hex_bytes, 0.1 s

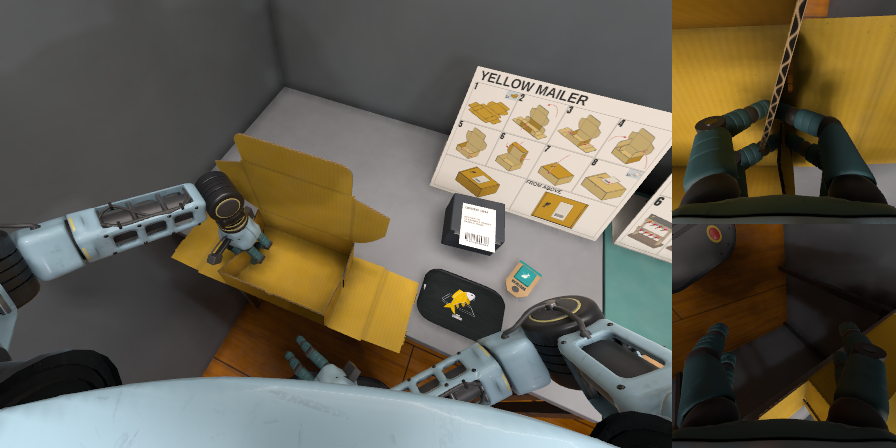R -33 689 72, -33 80 49, -74 -55 40, 112, tips 19 -66 131, 19 66 131, -19 66 131, -19 -66 131. L -204 655 316, 1 100 -1, -91 1 41, 0, tips 18 -6 122, 19 -19 127, -19 -7 121, -19 7 121. Base. Head 6 59. Camera 1468, 0 86 51, 100 0 0

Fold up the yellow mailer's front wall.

7E96E47C17EF7FA7EE000800800800800800800800800800800800800800800800800800800FFF800800800800800800800800800800800800800800800800800
